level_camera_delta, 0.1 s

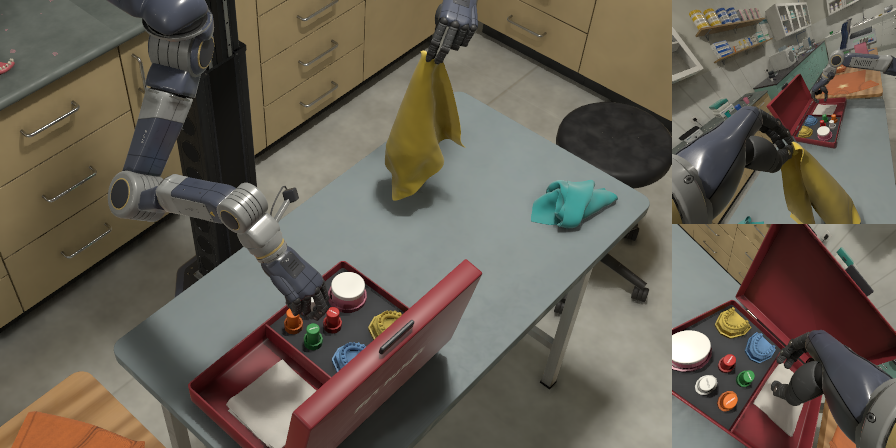R -55 1375 1041, 0 100 0, 83 0 -56, 28, tips 15 25 124, 24 68 125, 6 68 125, -10 40 66, -22 39 59. L 198 1148 1490, -31 90 -31, 2 34 94, 0, tips 18 -44 122, 24 -58 125, 6 -57 125, -10 -43 56, -22 -42 51. Base. Camera 2353, 0 74 67, 100 0 0

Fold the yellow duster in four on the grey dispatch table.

R500500500500500500499t500500500i500500500m500500500r500500500l500501499 L494499501500514498500t500487495i498511496m500509496r500500500l501501501 B500500500
